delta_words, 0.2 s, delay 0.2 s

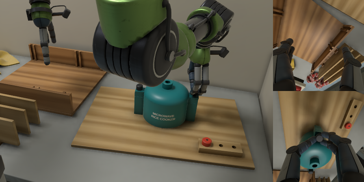R 190 420 707, 2 99 -12, 14 -12 -98, 9, tips 0 -13 144, 12 15 146, -12 11 145. L -277 354 827, 1 100 8, 18 7 -98, 126, tips 0 75 145, 12 -74 147, -12 -74 147. Base. Camera 1340, 1 52 85, 100 -3 0

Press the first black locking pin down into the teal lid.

R left 3 near 2 tipaway 4 tipright 6 close 9t500522489i500478490m500484493 L right 0 tipaway 0 B500500500
